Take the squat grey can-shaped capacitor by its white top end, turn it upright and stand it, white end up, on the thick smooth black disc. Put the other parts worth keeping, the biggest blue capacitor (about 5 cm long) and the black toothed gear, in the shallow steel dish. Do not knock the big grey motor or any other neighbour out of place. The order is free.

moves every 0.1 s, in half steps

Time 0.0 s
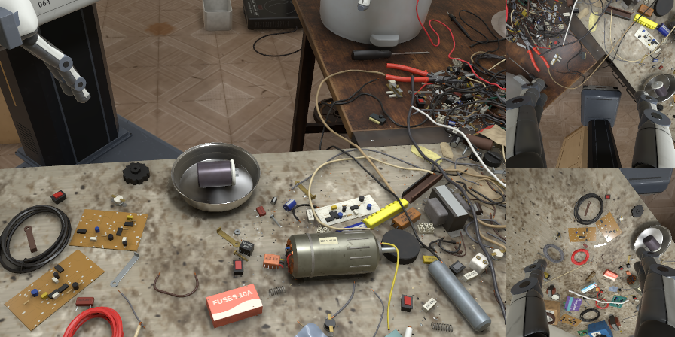C544 R441586357500600501562500578126t500425646i512574647m488574647e431531380 L560584447500600500437500422126t500575645i512426647m488426647e542529464

R500498502t500501500i500499500m500499500 L498498502
R510502508500496502500t500503501i500498501m500498501
R526512519502492504500t500511504i500491503m500491503
R537520529502488508500t500503501i500499501m500499501 L500496502
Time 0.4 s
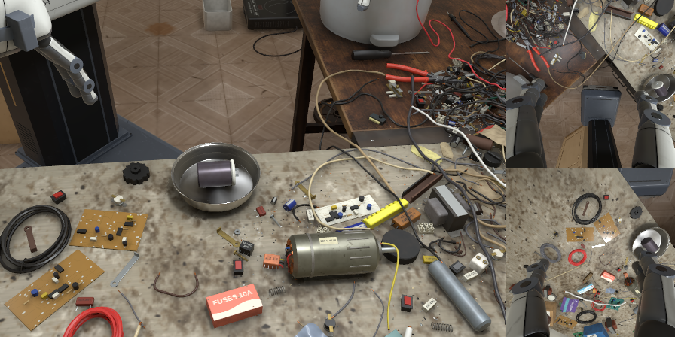C544 R444588360498600501559500581121t500431648i512569648m488569648e434532381 L560584447500600500437500422126t500575645i512426647m488426647e541529464

R541524533502486508500t500512504i500490503m500490503
R543522533502484508500t500498497i500501498m500501498
R545522533504484508500t500499497i500499498m500499498
R545522531504484510500
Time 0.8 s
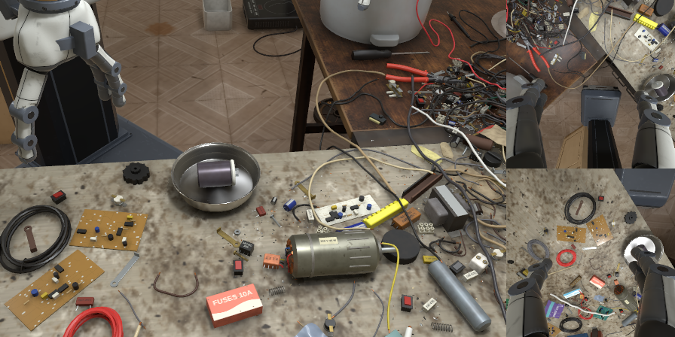C544 R453593366491600502550502587117t500432646i512567648m488567648e444536386 L560584447500600500437500422126t500575645i512426647m488426647e542529464

R545524533502486510500t500502499i500499499m500499499
R543524533502486508500t500504499i500497499m500497499
R543524533504486508500t500504500i500496500m500496500
R545524531504484508500t500503500i500496500m500496500
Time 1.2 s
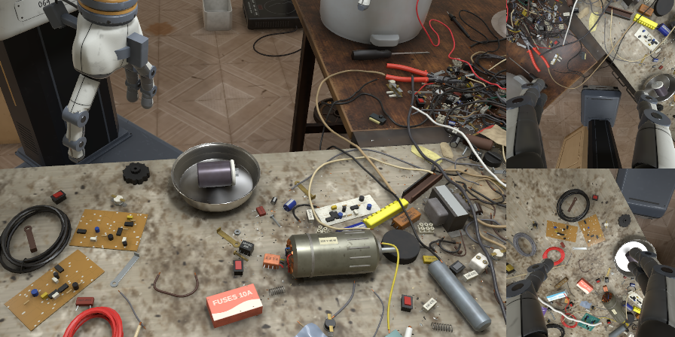C544 R462599373484599503541503591111t500436645i512564647m488564647e455541390 L560584447500600500437500422126t500575645i512426647m488426647e542529464

R545522531502484508500t500503500i500496500m500496500
R545522533502484508500i500496500m500496500
R543524533504486508500t500503500i500496500m500496500
R543524533504486508500t500508500i500496500m500496500
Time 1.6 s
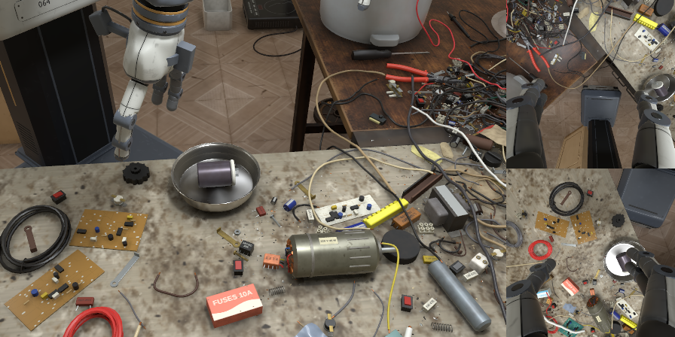C544 R471604379478598503530504595103t500439645i512559647m488559647e466546395 L560584447500600500437500422126t500575645i512426647m488426647e542529464

R543524533502486508500t500503500i500495500m500495500
R545522533502484508500t500508500
R545522533502484508500t500501500i500495500m500495500
R543524531504484508500t500507500i500495500m500495500
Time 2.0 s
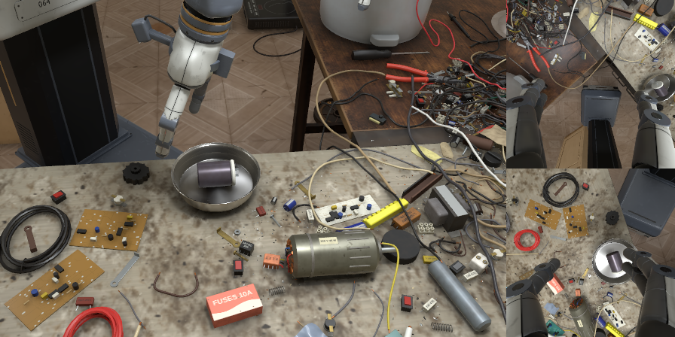C544 R481609385472596501519504598091t500446646i512554647m488554647e477551400 L560584447500600500437500422126t500575645i512426647m488426647e542529464

R543524531504486508500t500501500i500495500m500495500
R545524533502486508500t500508500i500495500m500495500
R545522533502486508500t500502500i500495500m500495500
R543522531502484508500t500508500i500495500m500495500
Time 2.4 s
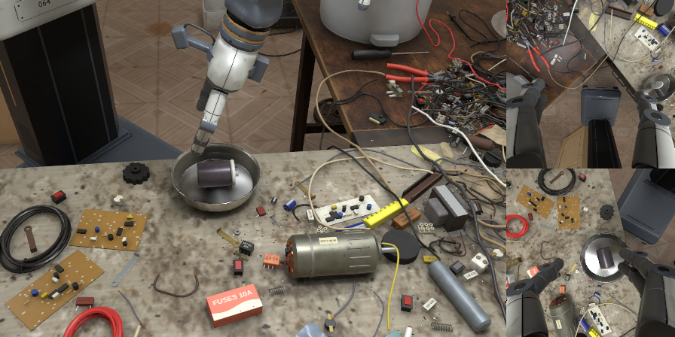C544 R490615392466594500509503600080t500451646i512548647m488548647e488556406 L560584447500600500437500422126t500575645i512426647m488426647e542529464

R539524531504484508500t500506500i500495500m500495500
R535526529504486508500t500508500i500495500m500495500
R531524525504486508500i500495500m500495500
R528528523502486508500t500505500i500495500m500495500
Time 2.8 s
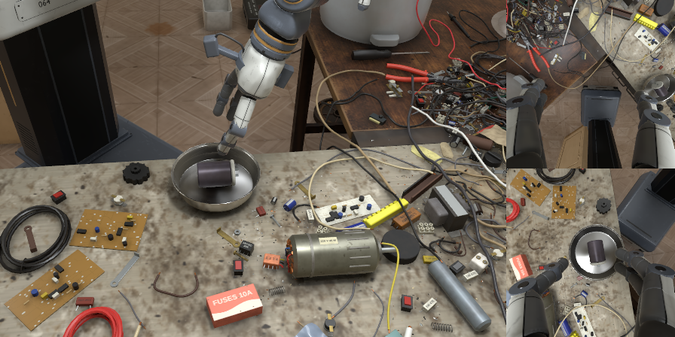C544 R497620397460592498498501600067t500459646i512543647m488543647e498562411 L560584447500600500437500422126t500575645i512426647m488426647e542529464

R524534521502486508500i500495500m500495500
R516540516502488506500t500503500i500495500m500495500
R508542512502490506500t500506500i500495500m500495500
R500534508502492504500t500514498i500490499m500490499
